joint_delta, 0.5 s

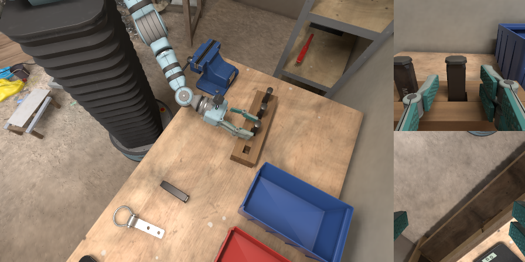R joints 69 0 46 0 -115 0, 553 -212 246, 0 0 -100, 0 100 0, 120. L joints 29 15 36 -89 -40 -65, 545 521 88, 60 78 -17, 79 -61 -1, 54. Torso joints 490. Camera 793 313 662, -43 6 -90, 23 97 -5

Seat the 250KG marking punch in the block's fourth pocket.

R501499498499501500501 L518373704671315210500
